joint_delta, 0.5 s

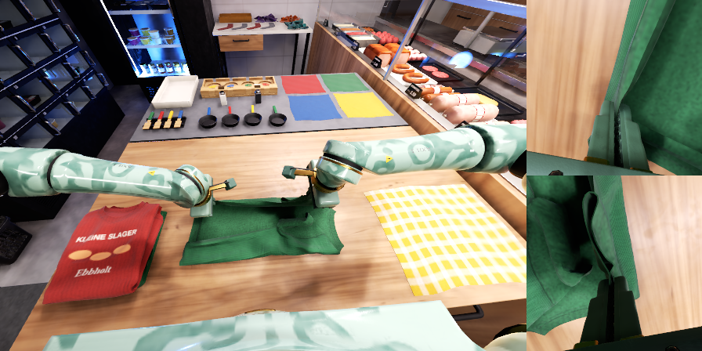R joints 92 45 -101 130 -148 97 -30, 407 -162 918, 27 0 -96, 96 0 27, 3. L joints 92 36 -115 119 72 -82 30, 447 142 852, 36 0 -93, -93 -1 -36, 3. Torso joints 321. Base. Head -4 52. Camera 148 -6 1351, 62 -4 -78, -7 -100 0

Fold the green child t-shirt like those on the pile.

R453496422557354491602497 L466503482535404467574498 B500500500
